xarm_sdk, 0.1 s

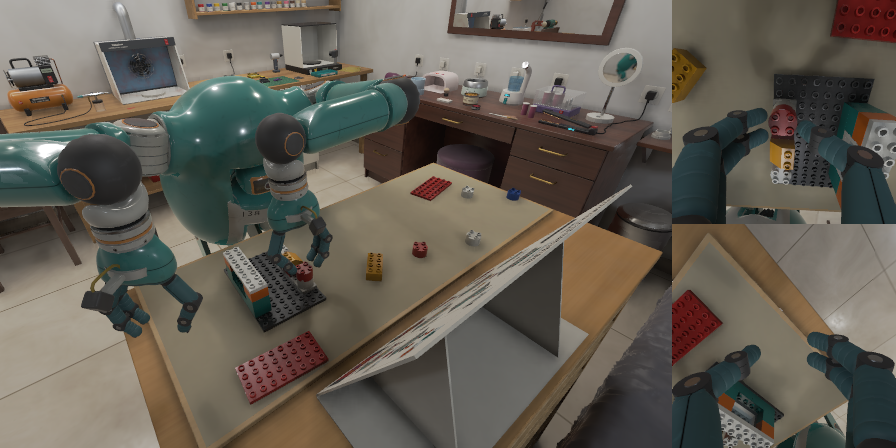R 473 -333 953, -3 -4 -100, -64 -77 5, 46, tips 0 -32 145, 12 31 146, -12 31 146. L 463 -90 926, 3 5 -100, -6 -100 -5, 29, tips 0 22 145, 12 -25 147, -12 -23 146. Base. Camera 886 -332 1334, -66 50 -56, 62 79 -2
right.set_servo_cartesian([472.8, -332.9, 953.2, 177.3, -0.2, -39.9])
right.set_gripper_position(313)
right.move_thumb(0.0, -32.4, 145.0)
right.move_index(11.5, 31.2, 146.3)
right.move_middle(-11.5, 31.2, 146.1)
left.set_servo_cartesian([463.1, -89.6, 926.1, -177.1, -1.7, -3.4])
left.set_gripper_position(197)
left.move_thumb(0.0, 22.3, 144.9)
left.move_index(11.5, -24.5, 146.6)
left.move_middle(-11.5, -23.3, 146.0)
base.move(0.0, 0.0, 0.0)

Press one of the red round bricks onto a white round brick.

right.set_servo_cartesian([472.4, -333.1, 953.5, 177.3, -0.2, -39.9])
right.set_gripper_position(314)
right.move_thumb(0.0, -31.9, 144.9)
right.move_index(11.5, 31.5, 146.2)
right.move_middle(-11.5, 31.5, 146.0)
left.set_servo_cartesian([469.0, -70.4, 947.5, -177.1, -1.7, -2.6])
left.set_gripper_position(318)
left.move_thumb(0.0, 32.8, 145.1)
left.move_index(11.5, -31.5, 146.6)
left.move_middle(-11.5, -30.8, 146.0)
base.move(-0.1, 0.2, 0.0)
